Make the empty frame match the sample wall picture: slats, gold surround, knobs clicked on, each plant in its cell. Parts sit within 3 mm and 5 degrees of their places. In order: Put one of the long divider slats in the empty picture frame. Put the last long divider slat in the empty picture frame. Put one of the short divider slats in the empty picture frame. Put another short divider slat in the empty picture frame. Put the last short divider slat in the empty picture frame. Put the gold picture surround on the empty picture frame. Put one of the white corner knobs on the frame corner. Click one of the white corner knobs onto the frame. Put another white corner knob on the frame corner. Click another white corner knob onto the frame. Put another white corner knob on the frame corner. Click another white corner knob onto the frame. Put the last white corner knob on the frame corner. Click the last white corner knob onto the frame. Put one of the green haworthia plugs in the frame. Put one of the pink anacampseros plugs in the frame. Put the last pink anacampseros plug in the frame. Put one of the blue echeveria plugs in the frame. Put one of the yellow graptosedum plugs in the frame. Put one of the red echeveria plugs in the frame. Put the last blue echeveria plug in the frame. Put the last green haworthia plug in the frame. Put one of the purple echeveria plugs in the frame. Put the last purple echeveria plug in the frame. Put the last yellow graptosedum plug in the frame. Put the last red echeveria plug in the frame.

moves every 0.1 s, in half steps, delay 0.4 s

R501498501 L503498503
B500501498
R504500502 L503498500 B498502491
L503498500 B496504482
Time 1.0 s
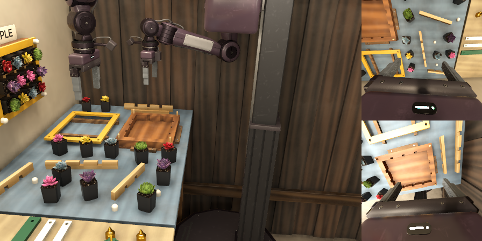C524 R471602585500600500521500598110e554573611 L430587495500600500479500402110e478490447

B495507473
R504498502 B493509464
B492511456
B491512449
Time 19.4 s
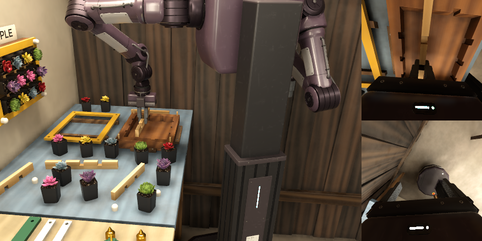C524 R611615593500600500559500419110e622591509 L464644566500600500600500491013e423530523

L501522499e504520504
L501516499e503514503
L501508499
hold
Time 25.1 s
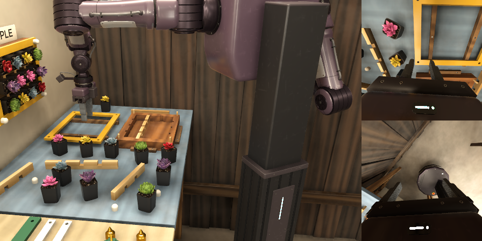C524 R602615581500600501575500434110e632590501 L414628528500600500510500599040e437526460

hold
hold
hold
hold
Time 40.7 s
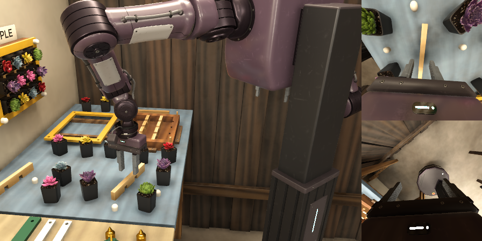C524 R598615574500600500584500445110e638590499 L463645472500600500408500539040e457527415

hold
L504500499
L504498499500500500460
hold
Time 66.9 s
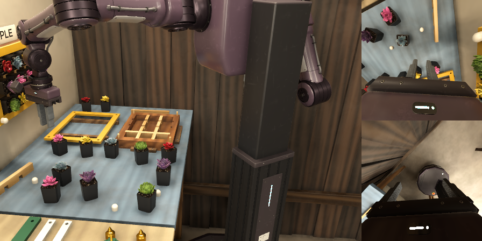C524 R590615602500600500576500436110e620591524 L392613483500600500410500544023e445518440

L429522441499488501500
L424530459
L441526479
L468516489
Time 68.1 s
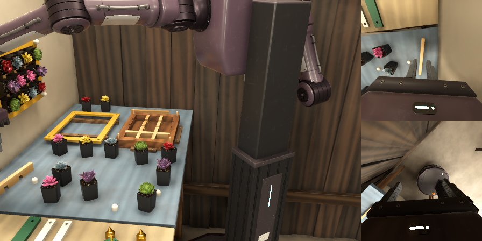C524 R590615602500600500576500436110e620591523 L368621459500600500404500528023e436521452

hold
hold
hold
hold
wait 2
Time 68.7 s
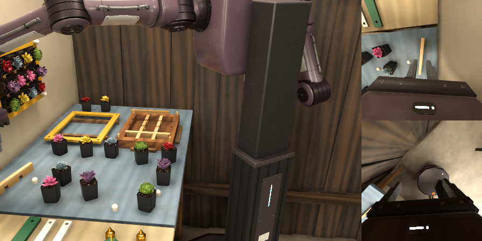C524 R590615602500600500576500436110e620591523 L368621459500600500404500528023e436521452

hold
hold
hold
hold
hold
hold
hold
hold
hold
L503496497
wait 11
L503498500
hold
hold
hold
hold
hold
hold
hold
L508504509501500501500
L514514520
L519536534
L520560544
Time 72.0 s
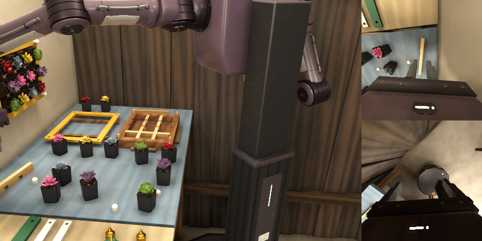C524 R590615602500600500576500436110e620591523 L368621459500600500404500528023e436521452

L512578536
L502582520
L498560507
L500534500500502500500
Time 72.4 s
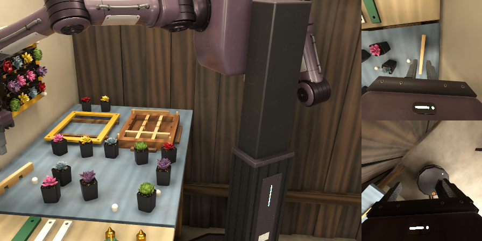C524 R590615602500600500576500436110e620591523 L370627464500600500404500528023e435522453

L504512496
L504500499
hold
hold
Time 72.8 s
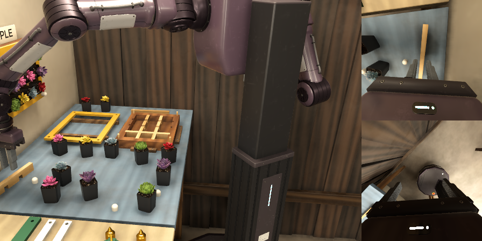C524 R589615602500600500576500436110e620591523 L370643468500600500404500528023e431527461

hold
hold
hold
L500498500
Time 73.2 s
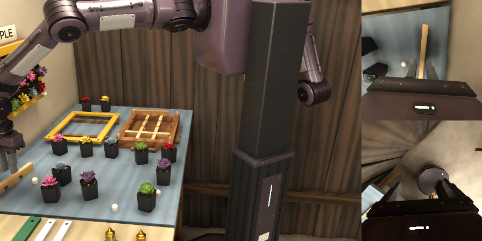C524 R590615602500600500576500436110e620591523 L371644468500600500404500529023e431527461

hold
L503498500
hold
hold
L501504499
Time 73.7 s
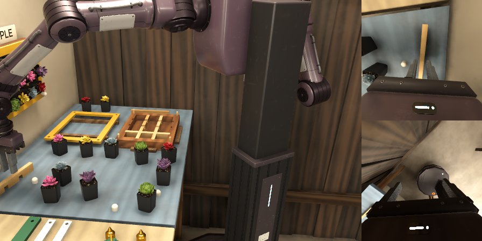C524 R590615602500600500576500436110e620591523 L370644469500600500404500529023e431527461

L503514500
L503532500
L503544500
L503536500
L504520499
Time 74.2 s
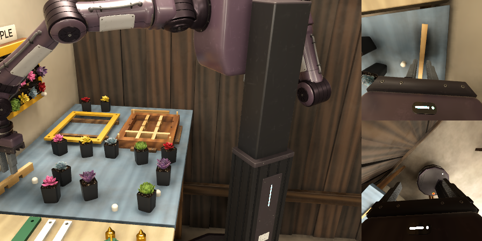C524 R590615602500600500576500436110e620591523 L370646468500600500404500528023e430528462

L503506497
hold
L503498500
L503498500500500500477
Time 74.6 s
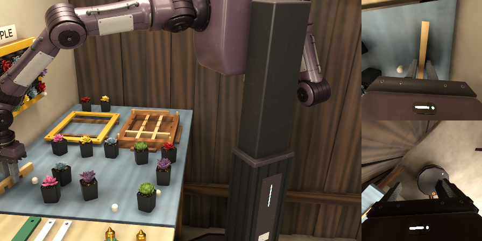C524 R590615602500600500576500436110e620591523 L371654469500600500404500529023e429532467

hold
hold
hold
hold
hold
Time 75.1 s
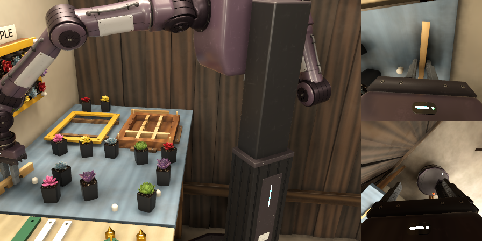C524 R590615602500600500576500436110e620591523 L370654469500600500404500529023e429533467

hold
hold
L503492500
L504482499
L514464492
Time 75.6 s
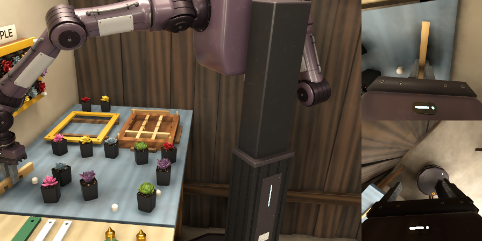C524 R590615602500600500576500436110e620591523 L371654469500600500404500529013e429533467

L527446485
L544432485501502501500
L561428494501506499500e544460422
L569444523501516499500
L572464555500526500500
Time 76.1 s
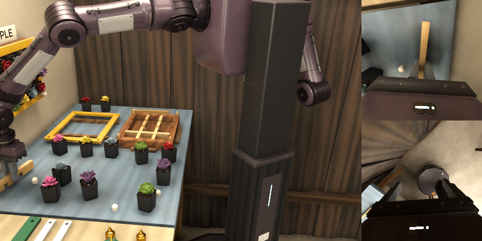C524 R590615602500600500576500436110e620590523 L373647467500600500404500528013e431527460

L569478575499532499500
L568486585500534497500
L566490586500534500500
L568490585500534500500
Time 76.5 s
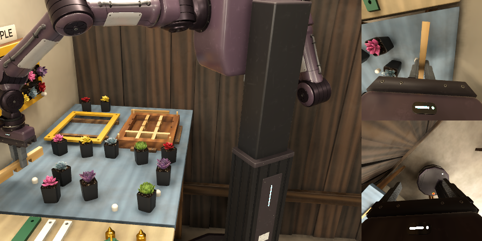C524 R590615602500600501576500436110e620591524 L385635470499600501407499537013e441519445

L569488583501532499500
L568488585501532499500
L569488586500534500500
L567488588500534500500
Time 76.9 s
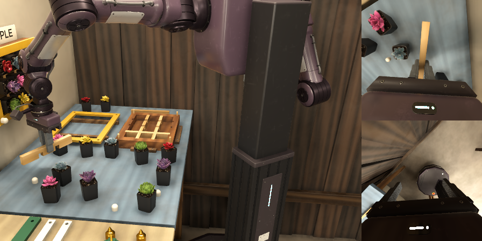C524 R590615602500600500576500436110e620591524 L400632488500600500420500560013e441518446

L566488586500532500500
L568488585500532500500
L568490585501534499500
L569490586501534499500
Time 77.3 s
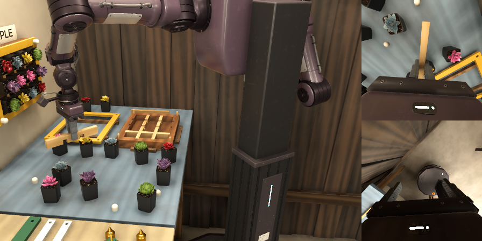C524 R590615602500600500576500436110e620591524 L415630508500600500438500578013e437520451

L567488588500532500500
L566488586500532500500e470522584
L568488585500534500500
L568488585501534501500
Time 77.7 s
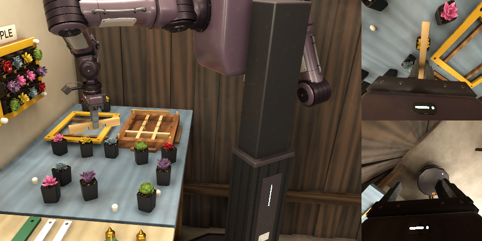C524 R590615602500600500576500436110e620591524 L429628527501600500460500592013e430526463

L570492582500532500500
L570498579500532500500
L572516567500526500500
L574538551501518499500
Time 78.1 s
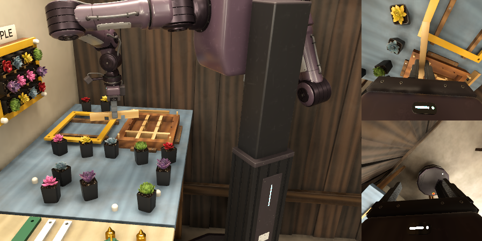C524 R590615602500600500576500436110e620591523 L444626546500600500485500599013e425531483

L573556530e518532571
L565564513501502501500
L545550504
L528530501
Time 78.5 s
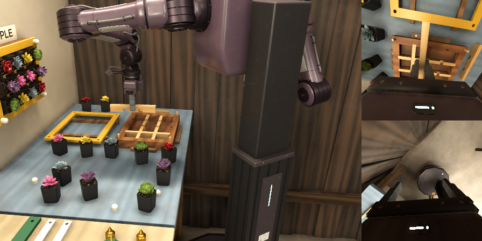C524 R590616602500600500576500436110e620591523 L459628563501600500506500600013e426538504

L513512499
hold
hold
hold
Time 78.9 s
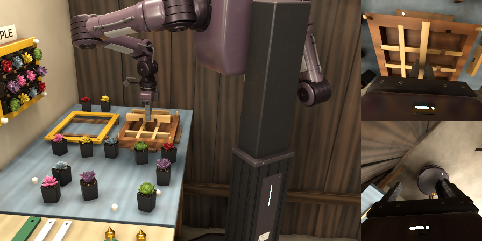C524 R590616602500600500576500436110e620590523 L471640566500600500509500600013e429544513

hold
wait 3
L499502499
L499508499
L500514497500502500500
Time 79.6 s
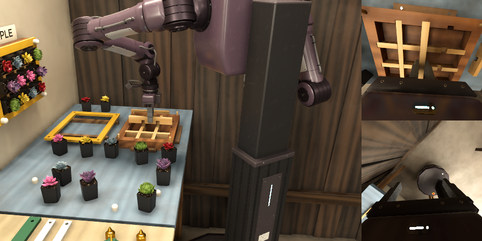C524 R590616602500600500576500436110e620590523 L472641566500600500509500600013e429544513

L501518499
L500520500
L501524499
L501528499
L501526499
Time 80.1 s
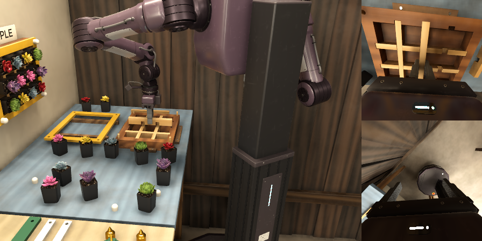C524 R590616602500600500576500436110e620590523 L472644566500600500509500600013e430545513

L501518499
L501512499
hold
hold
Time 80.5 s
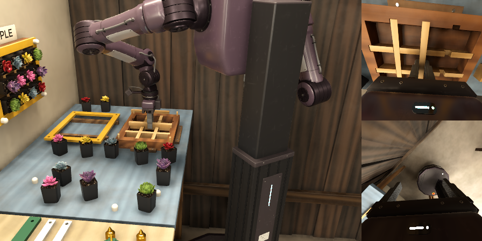C524 R590615602500600500576500436110e620590523 L472649566500600500509500600013e431548514

hold
hold
L501500499500500500513
hold
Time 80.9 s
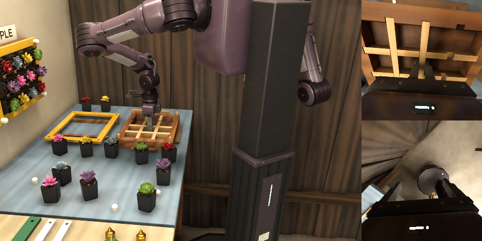C524 R590616602500600500576500436110e620590523 L472652566500600500509500600013e431549514

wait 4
L500492500
L500484500
L499464501
L500436506
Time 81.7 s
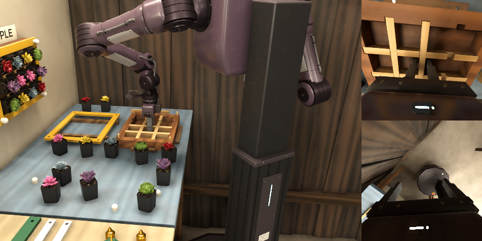C524 R590616602500600500576500436110e620591523 L472652566500600500509500600026e431549514

L495422521500500500504
L488426542500498500500e498464527
L483440563e506456550
L479456579e514462561
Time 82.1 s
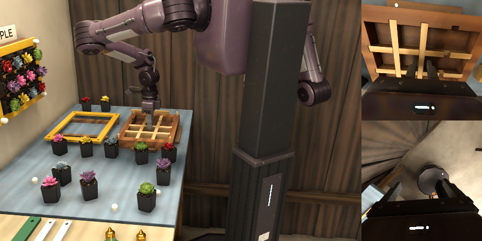C524 R590615602500600500576500436110e620590523 L471641568500600501509499600026e430545513

L477468589500498500500e521466566
L475472590e528466570
L474472591500498500500
L474474591500498500500
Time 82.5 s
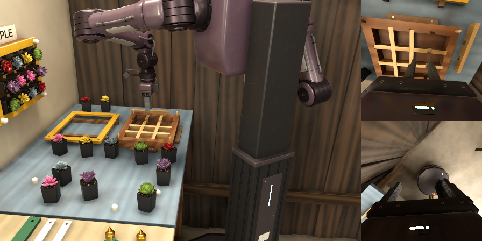C524 R590616602500600500576500436110e620591523 L468630580501600500509500600030e430537522

L477476589501498501500e545480567
L478478582501498501500e550466566
L480480566e547464555
L486484541501498501500
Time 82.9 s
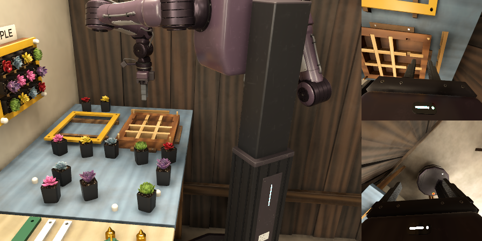C524 R590615602500600500576500436110e620590523 L461624604501600500506500600030e437531536

L493490518
hold
L500500497
hold
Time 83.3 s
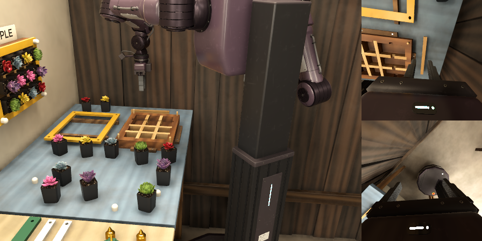C524 R590616602500600500576500436110e620591523 L458621616500600500505500600030e447525547

hold
hold
hold
L500500494
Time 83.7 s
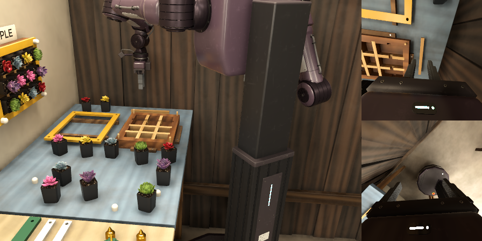C524 R590616602500600500576500436110e620591523 L457621617500600500505500600030e447525548

hold
hold
hold
hold
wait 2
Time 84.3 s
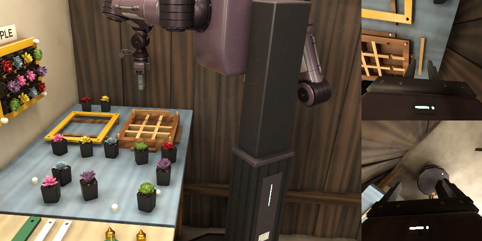C524 R590616602500600500576500436110e620591523 L457621616500600500505500600030e447525548

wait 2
L506506497
L514518497
L530544496
L540566495
L538580497
L528578498
L516556496
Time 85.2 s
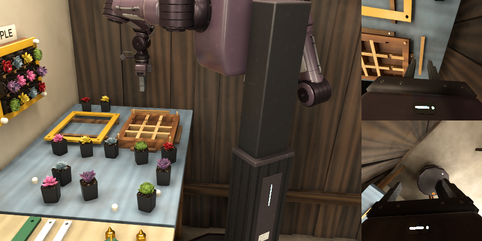C524 R590615602500600500576500436110e620591523 L461626616500600500505500600030e448528549

L504530496
L500512497
hold
L500498497
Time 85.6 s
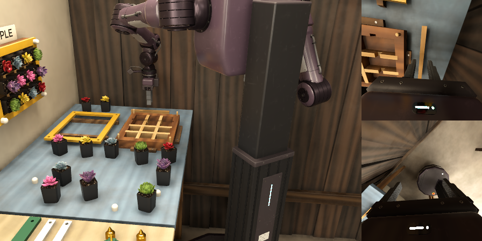C524 R590616602500600500576500436110e620591523 L467642616500600500505500600030e454538552

hold
hold
hold
hold
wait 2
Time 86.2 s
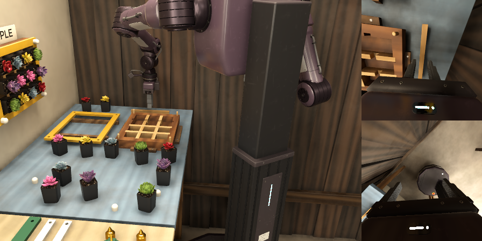C524 R590616602500600500576500436110e620591523 L467644616500600500505500600030e454539552

L500506497
L500516497
L500532497
L501542499
L501536499
L500522497
L500510497
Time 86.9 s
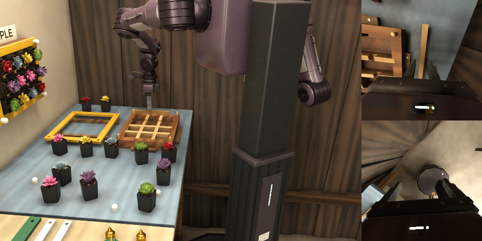C524 R590616602500600500576500436110e620591523 L467648616500600500505500600030e456541552

hold
hold
L500498497500500500470
hold
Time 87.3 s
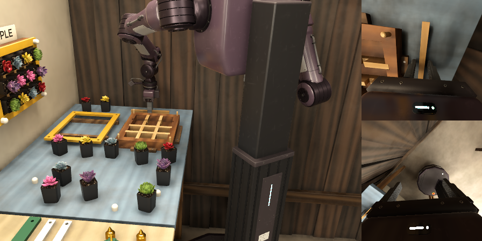C524 R590616602500600500576500436110e620591523 L467654616500600500505500600030e459545553

hold
hold
hold
hold
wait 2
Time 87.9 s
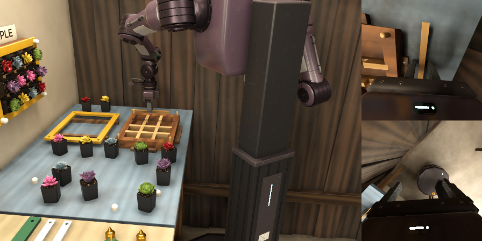C524 R590616602500600500576500436110e620591523 L467654616500600500505500600026e459545553

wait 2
L502486496
L502472493
L502446484
L505424470e454450478
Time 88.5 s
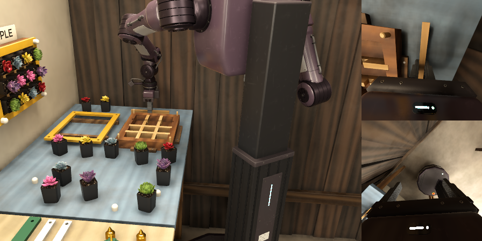C524 R590616602500600500576500436110e620591523 L467654616500600500505500600013e459545553

L508424448e444448465
L512440422499502499500
L515468406499504499500
L518494400499504499500
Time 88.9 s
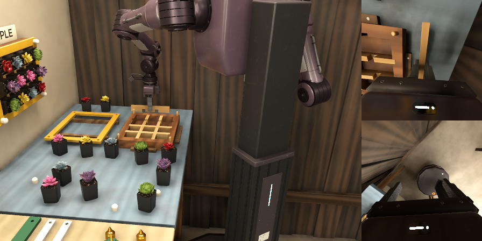C524 R590616602500600500576500436110e620591523 L468640612500600501505499600013e451538550

L519518404499504499500
L516530418500504500500
L511528445
L505518473
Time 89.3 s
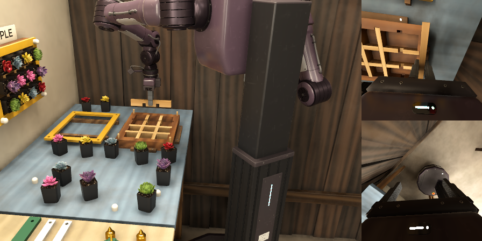C524 R590616602500600500576500436110e620590523 L471636591500600500508500600013e438532537

L503510489
hold
hold
hold
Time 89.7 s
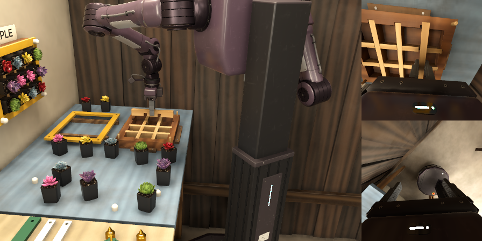C524 R590615602500600500576500436110e620590523 L473641582500600500509500600013e434535530

hold
hold
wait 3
L501502499
L501506499
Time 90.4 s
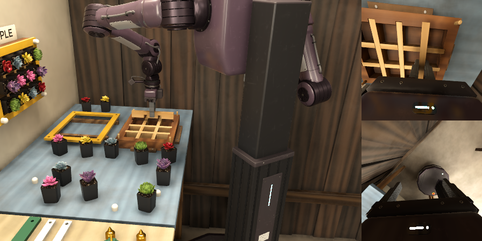C524 R590616602500600500576500436110e620590523 L473641581500600500509500600013e434536530

L501514499
L500518500
L500522500e507506510
L501524499
L501526499
L501526499
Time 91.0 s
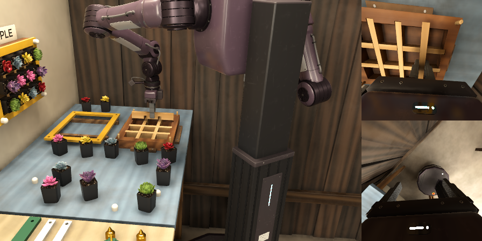C524 R590616602500600500576500436110e620590523 L473644581500600500509500600013e435537530

L501520499
L501512499
hold
hold
